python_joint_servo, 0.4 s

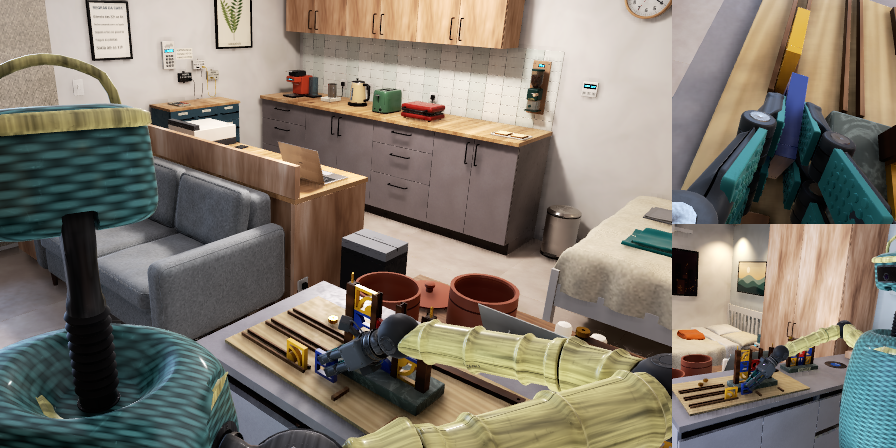R joints 110 69 59 128 84 26 5, 659 -176 67, 43 63 -64, 82 -57 -1, 11. Torso joints 690. Base. Camera -429 -320 821, 93 12 -36, 15 -99 4
arm.servo_j([1.914, 1.199, 1.027, 2.238, 1.465, 0.452, 0.089])
arm.gripper.move(0.011)
torso.move(0.690)
base.move(0.000, 0.000, 0.000)

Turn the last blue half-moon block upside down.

arm.servo_j([2.012, 1.092, 1.026, 2.200, 1.586, 0.708, 0.113])
arm.gripper.move(0.000)
